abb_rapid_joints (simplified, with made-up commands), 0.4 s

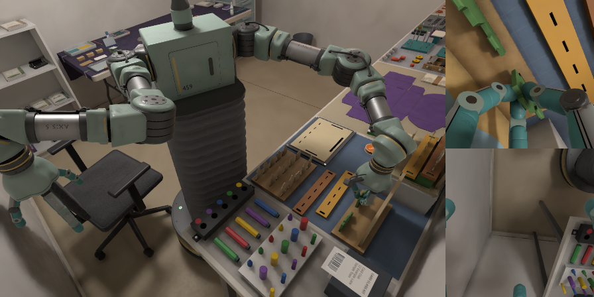R joints 94 -8 72 99 30 139 -55, 429 -455 308, 0 0 -100, 0 100 0, 142, tips 0 -82 147, 71 41 147, -71 41 147. L joints 85 39 -104 61 -109 89 -161, 594 345 67, -5 -2 -100, -92 -39 5, 2, tips 0 11 146, 6 -6 145, -6 -6 144. Torso joints 398. Base. Camera 899 -198 781, -69 22 -68, 38 92 -9
T_ROB_R: MoveAbsJ [94.0,-8.4,71.5,99.1,30.1,138.5,-55.3], v10, fine, tool0;
T_ROB_R: g_MoveTo 142.1;
T_ROB_R: Set_thumb [0.0,-81.8,146.7];
T_ROB_R: Set_index [70.7,40.8,146.7];
T_ROB_R: Set_middle [-70.7,40.8,146.7];
T_ROB_L: MoveAbsJ [84.5,38.5,-103.9,60.9,-109.4,89.1,-161.4], v10, fine, tool0;
T_ROB_L: g_MoveTo 2.5;
T_ROB_L: Set_thumb [0.0,11.0,145.9];
T_ROB_L: Set_index [6.0,-5.8,145.0];
T_ROB_L: Set_middle [-6.1,-5.9,143.8];
Set_torso [397.9];
Set_base [0.0,0.0,0.0];

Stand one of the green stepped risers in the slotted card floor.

T_ROB_R: MoveAbsJ [94.0,-8.4,71.5,99.2,30.1,138.5,-55.3], v10, fine, tool0;
T_ROB_L: MoveAbsJ [89.7,49.5,-101.4,76.4,-113.7,95.5,-144.4], v200, fine, tool0;
T_ROB_L: g_MoveTo 0.0;
T_ROB_L: Set_thumb [0.0,-4.2,137.2];
T_ROB_L: Set_index [-9.5,5.9,132.9];
T_ROB_L: Set_middle [7.7,4.7,133.1];
Set_base [-0.1,0.0,0.0];
